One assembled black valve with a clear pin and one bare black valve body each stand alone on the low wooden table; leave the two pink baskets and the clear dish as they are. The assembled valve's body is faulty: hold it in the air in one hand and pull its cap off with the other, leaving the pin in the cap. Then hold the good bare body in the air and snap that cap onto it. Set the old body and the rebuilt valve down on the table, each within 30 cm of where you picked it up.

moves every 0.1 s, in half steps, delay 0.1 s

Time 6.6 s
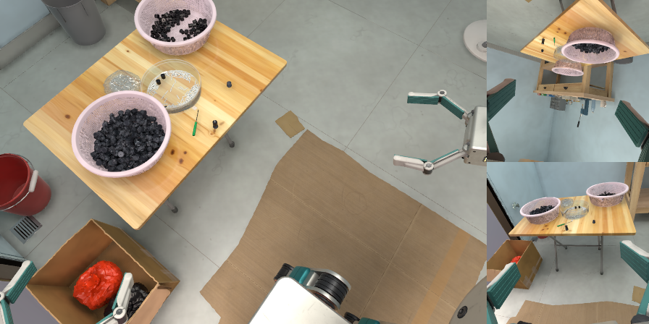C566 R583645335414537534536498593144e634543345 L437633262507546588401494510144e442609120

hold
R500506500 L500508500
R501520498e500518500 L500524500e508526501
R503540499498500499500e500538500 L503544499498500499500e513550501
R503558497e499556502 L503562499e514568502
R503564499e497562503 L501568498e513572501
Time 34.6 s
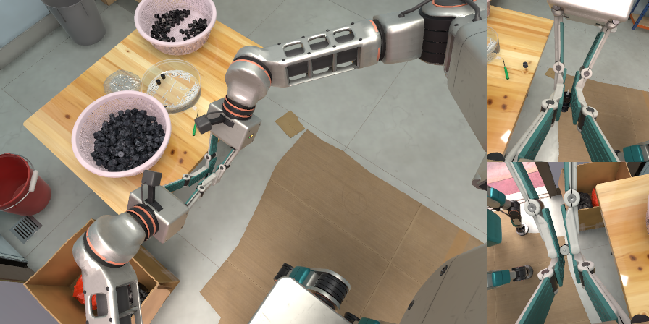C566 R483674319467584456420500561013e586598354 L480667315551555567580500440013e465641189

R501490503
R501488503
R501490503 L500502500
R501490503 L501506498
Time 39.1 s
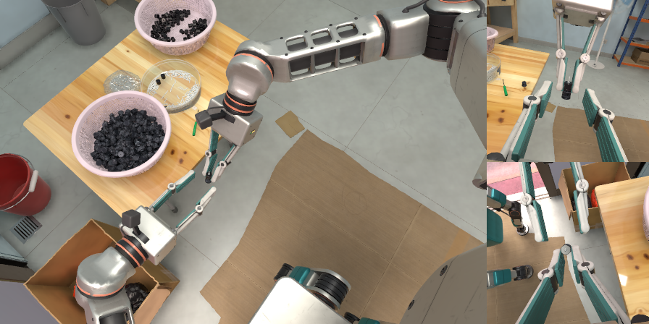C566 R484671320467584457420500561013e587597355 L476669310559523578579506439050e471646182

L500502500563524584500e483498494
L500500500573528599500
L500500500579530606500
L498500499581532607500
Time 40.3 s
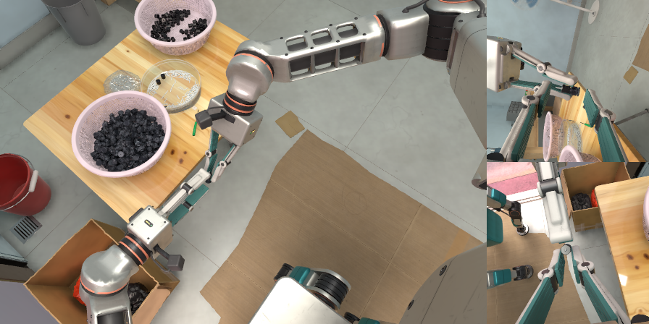C566 R484671320467584457420500561013e587597355 L478670312559522578487597482053e464645181

L510504516
hold
hold
hold
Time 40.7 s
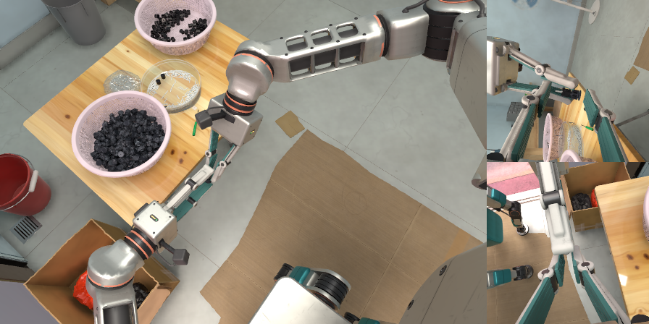C566 R484671320467584457420500561013e587597355 L479671314559522578487598482053e466644184

L500500500500500500460
L500500500500500500460
L500500500500500500460
L500500500500500500460
L500500500500500500463
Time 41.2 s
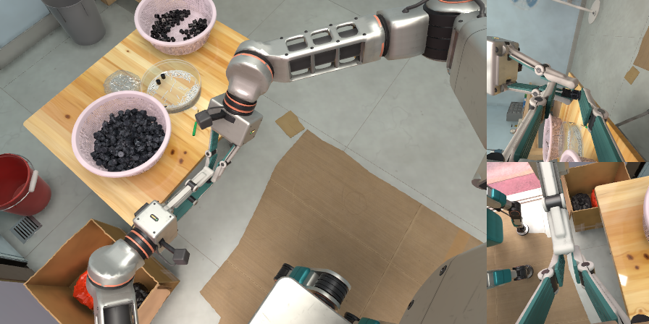C566 R484671320467584457420500561013e587597355 L479671314559522578487597482037e466644184

hold
hold
hold
hold
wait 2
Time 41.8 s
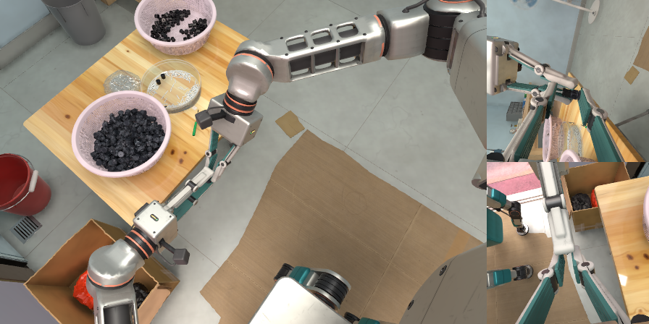C566 R484671320467584457420500561013e587597355 L479671314559522578487597482036e466644184

hold
hold
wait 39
L500500500500500500518
hold
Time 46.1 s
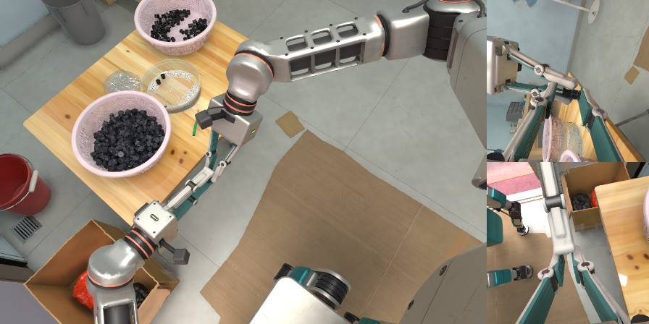C566 R484671320467584457420500560013e587597355 L479671314559522578487597482036e466644184

hold
hold
L499500497
L494498493
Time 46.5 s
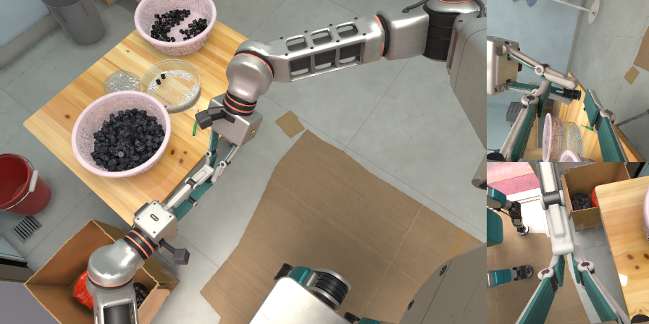C566 R484671320467584457420500561013e587597355 L479671314559522578487597482054e466644184

L490492484
L481480474
R499502502 L475466464
R501510507 L470448460
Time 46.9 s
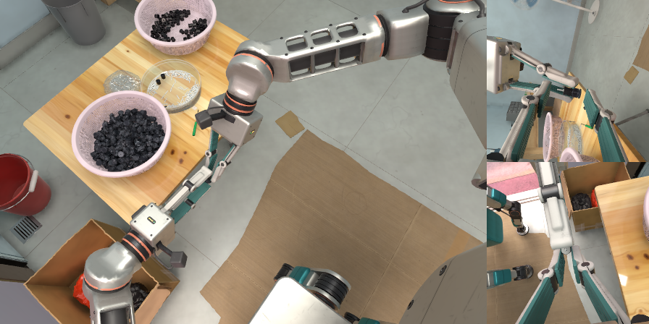C566 R484671320467584457420500560013e587597355 L478670312559522578487597482054e465644181

R504518520501504498500 L471436463
R508528545502512496500 L477438470
R511534573502520495500 L484450477e486498478
R513534602503528493500 L491470487
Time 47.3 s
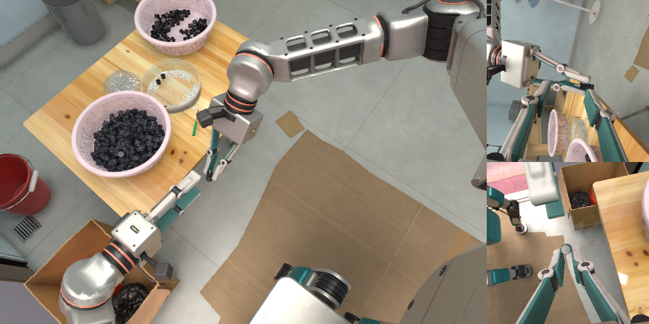C566 R484674323467584457422500562013e588597355 L473661306559523578487597482054e460644175

R512532622505534494500
R514532634506538492500
R517532637506540492500
R517532637507540490500
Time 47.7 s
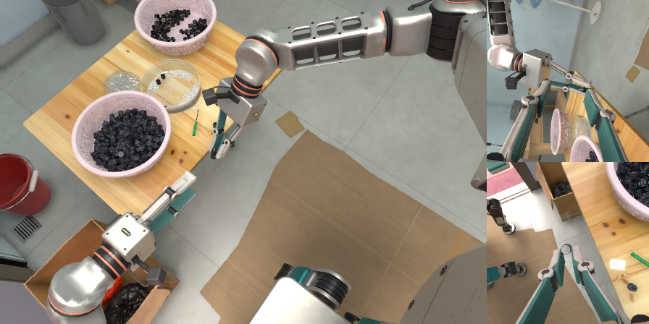C566 R486679341464586465434502575013e590597355 L472657304559523578487597482054e459644173

R516530639507540490500
R514530638507540490500
R514530638507540490500
R514530638507540490500
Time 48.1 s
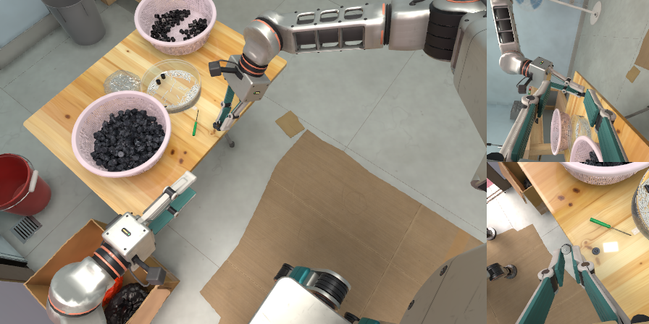C566 R489684364462589476452503588013e589597355 L472657305559522578487597482054e459644173

R514530638507540490500
R514530638507540490500
R516532635509540491500
R513532625508538493500
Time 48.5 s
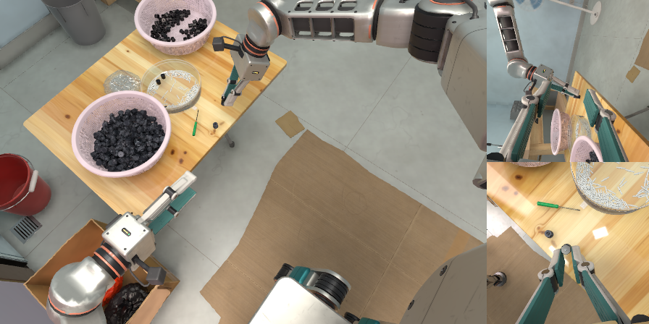C566 R491689386463592486473503596013e583598355 L472657305559522578487597482054e459644173

R512536609508532493500
R507542580505524494500
R505544553
R502540525503508497500
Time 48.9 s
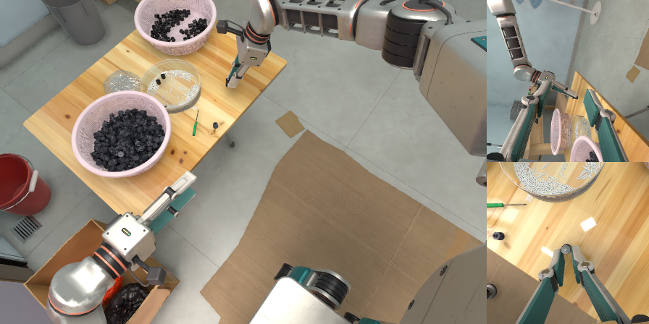C566 R493695405465594496491501600013e572601353 L472657305559523578487597482054e459644173

R502532510
R501522503
hold
R498506499
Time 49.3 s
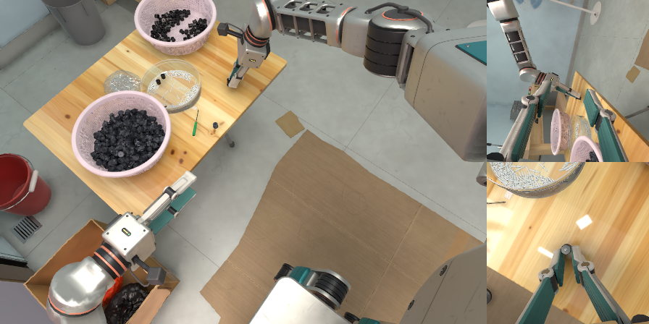C566 R494701408466594498495500600013e566603351 L472657305559522578487597482054e459644173

hold
hold
R500502500500500500519
hold
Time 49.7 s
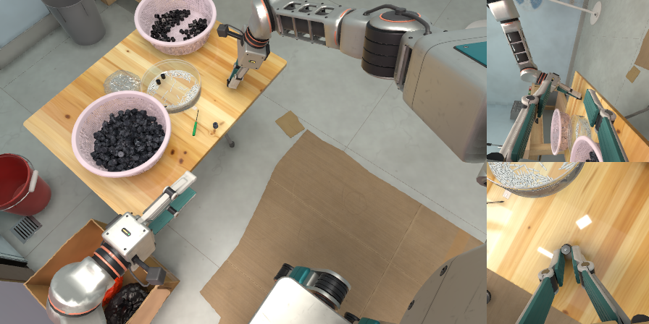C566 R493701408466594499495500600013e565604351 L472657304559522578487597482054e459644173

hold
hold
hold
R502494501
R506486501
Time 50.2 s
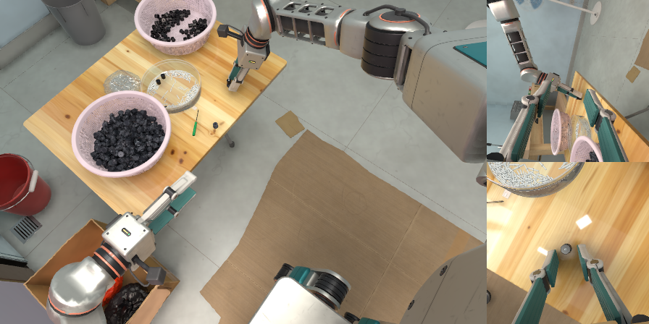C566 R493702408466594499495500600032e565604351 L472657305559522578487597482054e459644173

R515472500499500502500
R523456502499500502503
R534438502499500508500
R541422501498500514506
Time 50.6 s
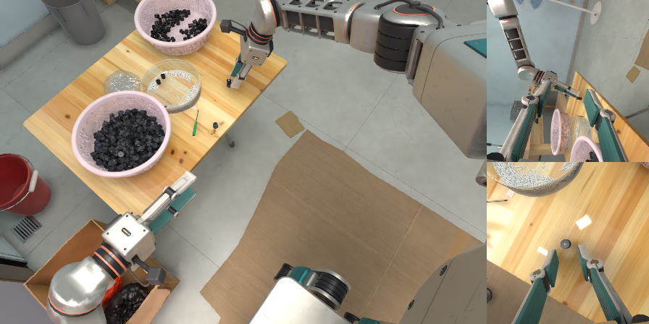C566 R496697408465594499495500600032e570602352 L472657305559522578487597482054e459644173

R550410501498500523500
R555404501497500530500
R548412502497500530500
R539430502497498525500
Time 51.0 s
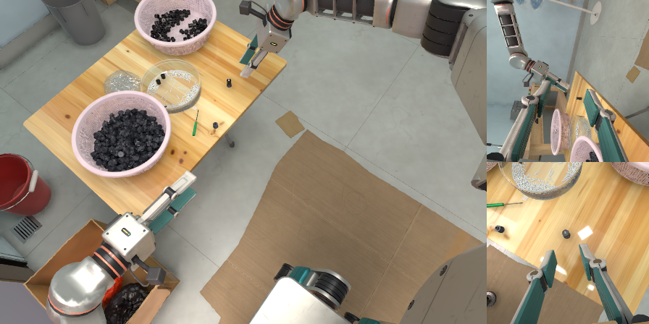C566 R504683408454589498496500600038e589596355 L472657304559522578487597482054e459644173

R523454502499498517500
R513478501498498510503
R503490499498500504503
R500498500499500502500
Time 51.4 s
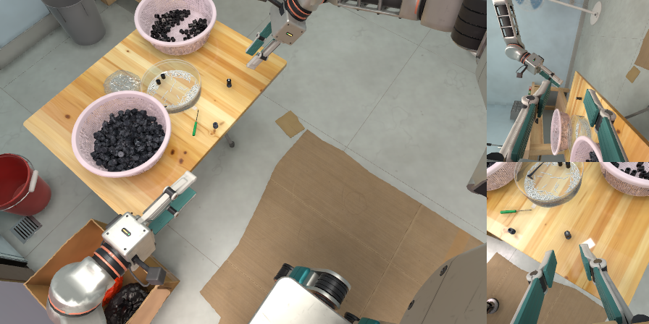C566 R508675409446584497495500600041e600592355 L472657305559522578487597482054e459644173

hold
R502500501
hold
hold
hold
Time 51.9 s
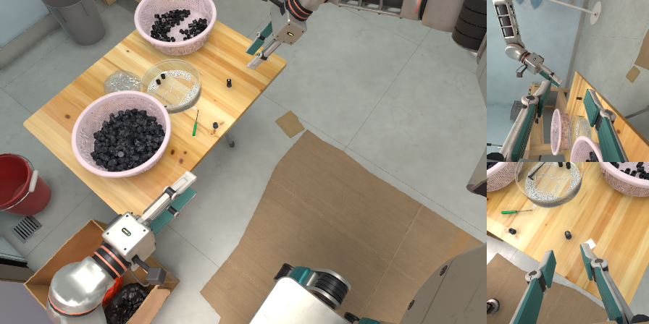C566 R508675409445584497495500600041e600592355 L472657305559522578487597482054e459644173

hold
hold
hold
hold
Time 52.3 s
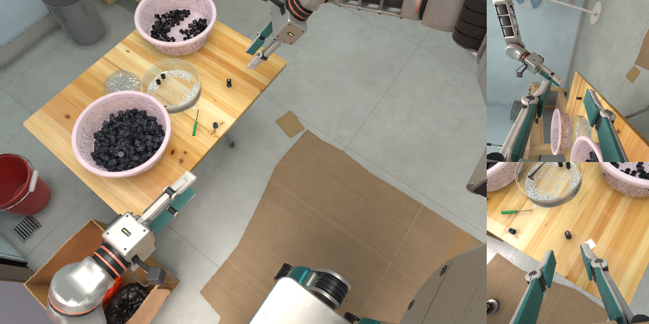C566 R508675409445584497495500600041e600592355 L472657305559522578487597482054e459644173

hold
hold
hold
hold
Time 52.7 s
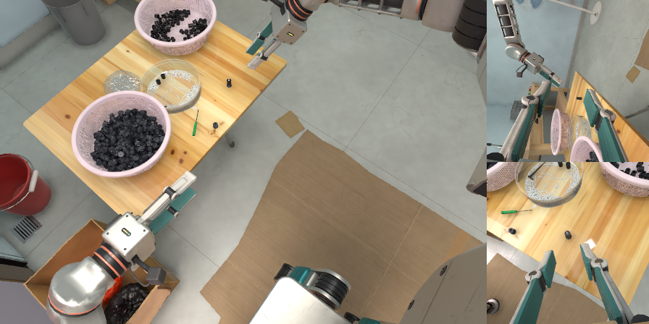C566 R508675409445584497495500600041e600592355 L472657305559522578487597482054e459644173

done
